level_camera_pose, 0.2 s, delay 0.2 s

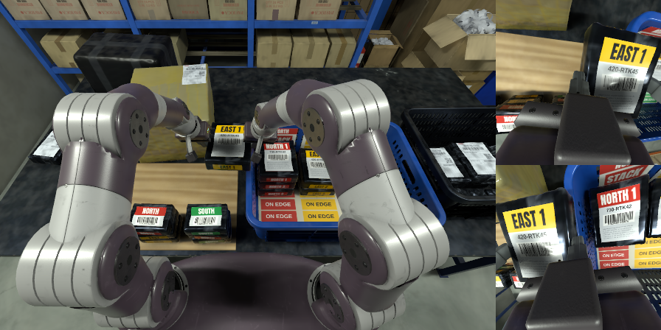R 22 596 503, -15 92 37, 99 15 2, 0. L -146 596 507, 17 91 37, 99 -14 -9, 0. Base. Head 0 55. Camera 898, 0 82 57, 100 0 0
R506649376485592537599515502000 L463649377517591537599486491000 B500500500 E500500

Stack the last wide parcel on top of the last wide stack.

R531648376484592537599516504000 L491648377519591537598484490000
